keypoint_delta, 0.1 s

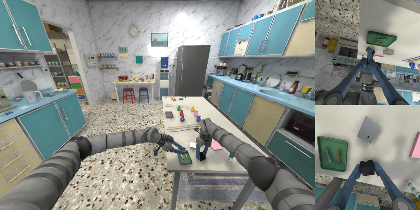R 308 631 528, 2 100 -4, 91 0 41, 40. L 165 546 493, 82 57 7, -9 1 100, 6. Camera 1461, 0 41 91, 100 0 0

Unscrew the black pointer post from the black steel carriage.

R500509500502499508493499503 L500500500501500493500501506
